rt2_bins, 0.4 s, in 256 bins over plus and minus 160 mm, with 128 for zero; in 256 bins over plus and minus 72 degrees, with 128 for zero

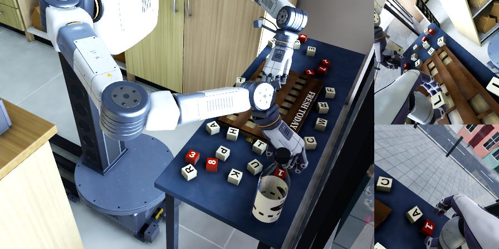R 666 -104 822, -1 0 -100, 100 2 -1, 51, tips 15 14 124, 24 80 125, 6 80 125, -10 40 66, -22 39 59. L 517 181 823, 9 9 -99, -1 100 9, 26, tips 15 -26 124, 24 -66 125, 6 -66 125, -10 -43 56, -22 -42 51. Base. Camera 767 -810 1588, -35 63 -69, 86 51 3

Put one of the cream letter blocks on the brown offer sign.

0 130 126 122 128 128 128 118 128 128 128 128 128 128 128 128 128 128 128 128 128 128 128 129 129 121 128 128 128 226 129 128 129 128 127 128 128 127 128 128 128 128 128 128 128 128 128 128
